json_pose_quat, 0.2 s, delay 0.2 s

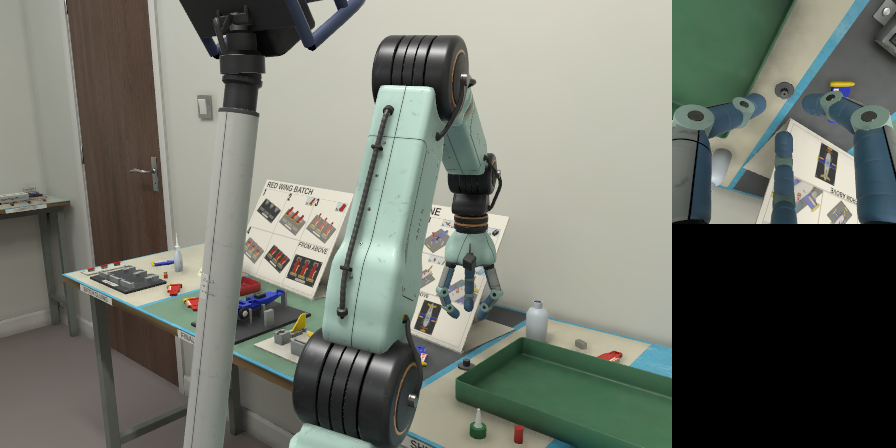R 409 120 132, 0 0 -100, 0 100 0, 36, tips 0 -26 147, 23 13 146, -23 13 147. Base. Camera -507 -413 518, 71 67 -21, 68 -73 -2
{"arm": {"position": [0.409, 0.120, 0.132], "rotation": [0.002, 0.001, 1.000, 0.001], "gripper": 0.036, "thumb": [0.000, -0.026, 0.147], "index": [0.023, 0.013, 0.146], "middle": [-0.023, 0.013, 0.147]}, "base": [0.000, 0.000, 0.000]}

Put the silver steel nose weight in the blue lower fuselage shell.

{"arm": {"position": [0.408, 0.121, 0.132], "middle": [-0.023, 0.013, 0.146]}, "base": [0.014, -0.034, 0.000]}
